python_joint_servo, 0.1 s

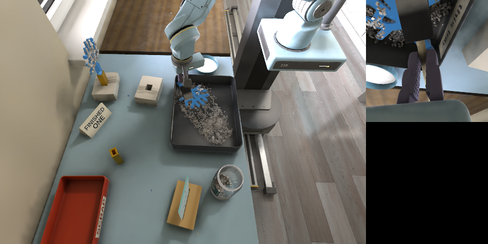R joints 74 49 25 86 -43 60 100, 354 -506 64, -3 -1 -100, 41 -91 0, 9. Torso joints 485. Base. Camera 865 -498 614, -51 0 -86, -2 100 1
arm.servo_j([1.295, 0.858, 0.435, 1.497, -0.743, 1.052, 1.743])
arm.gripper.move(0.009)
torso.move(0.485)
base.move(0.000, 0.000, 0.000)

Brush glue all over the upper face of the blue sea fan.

arm.servo_j([1.295, 0.852, 0.419, 1.506, -0.745, 1.044, 1.763])
arm.gripper.move(0.000)
